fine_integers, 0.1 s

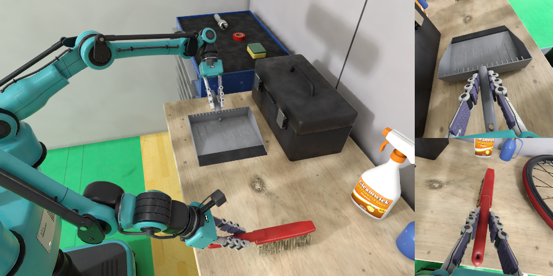R 640 -286 90, 73 0 -69, -1 -100 -1, 21. L 732 279 64, 0 -70 -72, -100 0 0, 22. Camera 483 -621 758, 17 71 -68, 97 -23 0
64031,-28598,8999,-28827,198,-12417,2147,73160,27908,6427,17687,-17670,7187,2172

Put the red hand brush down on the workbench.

64128,-28731,7292,-28854,138,-12473,0,73286,28023,5752,17772,-17819,7088,0
